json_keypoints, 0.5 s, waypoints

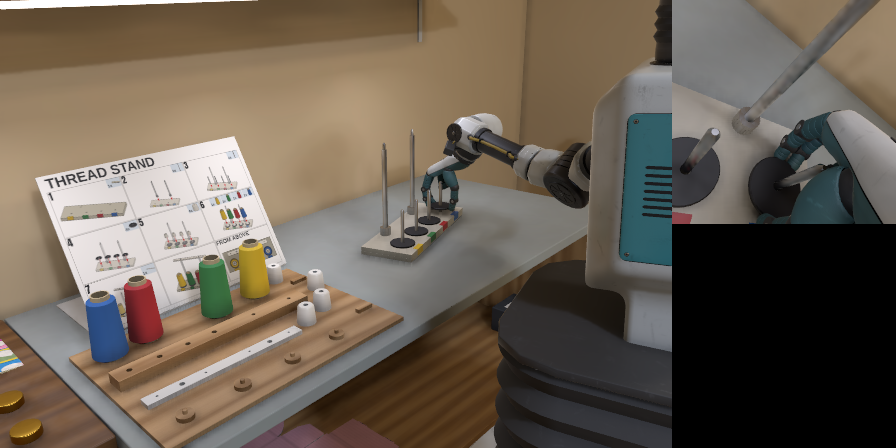R 530 -630 42, 0 0 -100, 97 -26 0, 49, tips 15 15 124, 24 79 125, 6 78 125, -10 43 56, -22 42 51. Base. Camera -22 739 523, 50 -79 -34, -85 -52 -5
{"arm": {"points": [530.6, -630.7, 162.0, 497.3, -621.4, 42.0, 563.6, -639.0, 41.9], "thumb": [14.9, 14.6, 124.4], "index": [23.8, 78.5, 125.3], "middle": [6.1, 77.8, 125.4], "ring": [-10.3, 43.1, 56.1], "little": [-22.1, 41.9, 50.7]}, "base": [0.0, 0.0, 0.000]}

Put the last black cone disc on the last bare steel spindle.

{"arm": {"points": [530.6, -630.1, 155.6, 492.4, -619.7, 35.7, 568.7, -639.9, 35.6], "thumb": [14.5, 8.4, 124.6], "index": [23.9, 84.5, 125.6], "middle": [6.1, 83.9, 125.7], "ring": [-10.6, 42.5, 56.0], "little": [-21.7, 41.9, 50.6]}, "base": [0.0, -0.1, 0.000]}
